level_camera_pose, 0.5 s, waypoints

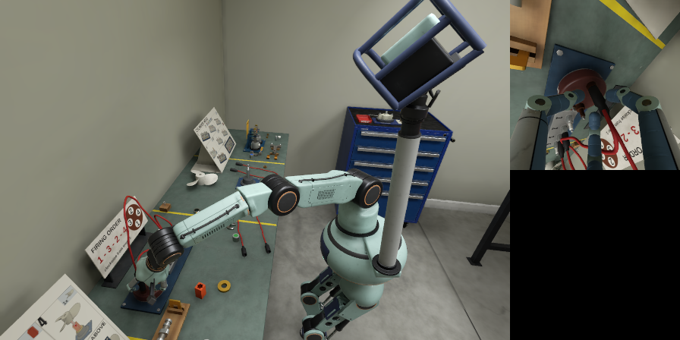R -329 757 590, -44 87 23, -85 -49 20, 35, tips 0 -25 145, 22 13 146, -22 12 146. Base. Camera 857, 1 50 87, 100 -2 0
R418689398456587523415451520035t500500500i500500500m500500500 B500500500

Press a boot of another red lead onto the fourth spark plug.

R434679405470594516412466534037t500499500i501500501m499501500
